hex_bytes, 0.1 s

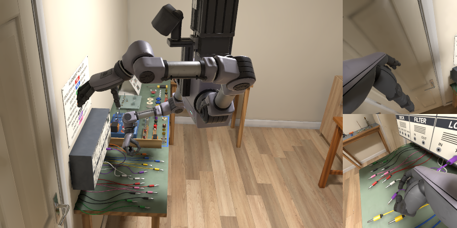R -163 1188 1714, 66 70 -29, -65 32 -69, 6, tips 16 31 108, 22 62 109, 5 43 74, -11 40 66, -27 37 59. L -213 483 986, -17 98 14, 98 16 8, 96, tips 15 12 123, 26 -105 124, 5 -106 125, -16 -106 122, -40 -102 103. Base. Camera 2103, 2 47 88, 100 -4 0

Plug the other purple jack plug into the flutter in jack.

7F283485A8536D665EEF5800800800800800800800800800800800800800800800800800800800800800000800800800800800800800800800800800800800800800800800800
